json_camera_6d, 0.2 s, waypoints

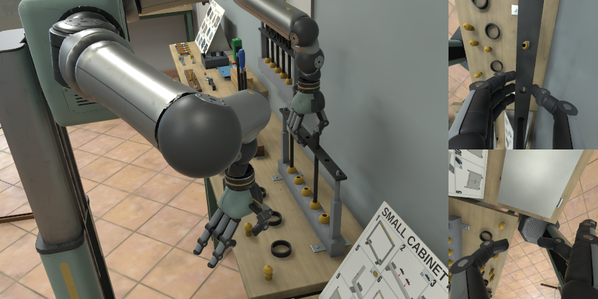R 43 195 933, 8 87 48, -83 32 -45, 44, tips 0 -32 129, 23 96 135, 0 30 131, -23 102 129. L 243 -37 1259, 8 87 49, 98 -16 13, 22, tips 0 20 145, 23 -19 147, 0 -19 146, -23 -19 147. Base. Camera 1618, -8 -87 -48
{"right": {"position": [0.043, 0.195, 0.933], "rotation": [0.548, 0.365, -0.753, -0.833, 0.323, -0.450], "gripper": 0.044, "thumb": [0.000, -0.032, 0.129], "index": [0.023, 0.096, 0.135], "middle": [0.000, 0.030, 0.131], "ring": [-0.023, 0.102, 0.129]}, "left": {"position": [0.243, -0.037, 1.259], "rotation": [-0.191, -0.468, 0.863, 0.979, -0.159, 0.131], "gripper": 0.022, "thumb": [0.000, 0.020, 0.145], "index": [0.023, -0.019, 0.147], "middle": [0.000, -0.019, 0.146], "ring": [-0.023, -0.019, 0.147]}, "base": [0.000, 0.000, 0.000]}

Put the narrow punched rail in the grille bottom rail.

{"right": {"position": [0.043, 0.195, 0.933], "rotation": [0.548, 0.364, -0.753, -0.833, 0.323, -0.450], "gripper": 0.044, "thumb": [0.000, -0.032, 0.129], "index": [0.023, 0.100, 0.131], "middle": [0.000, 0.030, 0.131], "ring": [-0.023, 0.102, 0.130]}, "left": {"position": [0.243, -0.033, 1.258], "rotation": [-0.190, -0.471, 0.861, 0.979, -0.161, 0.128], "gripper": 0.007, "thumb": [0.000, -0.009, 0.130], "index": [0.023, 0.000, 0.139], "middle": [0.000, -0.002, 0.139], "ring": [-0.023, -0.001, 0.140]}, "base": [0.000, 0.000, 0.001]}
